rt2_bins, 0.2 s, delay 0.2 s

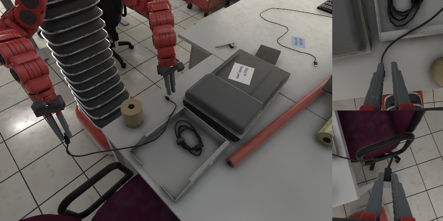R 515 -362 144, 41 -13 -90, -39 -92 -4, 14. L 591 72 110, 22 -1 -97, -4 -100 0, 14. Camera 981 -352 730, -42 43 -80, 69 72 2

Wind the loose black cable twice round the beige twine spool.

0 128 128 128 128 128 128 255 112 138 110 111 129 120 160
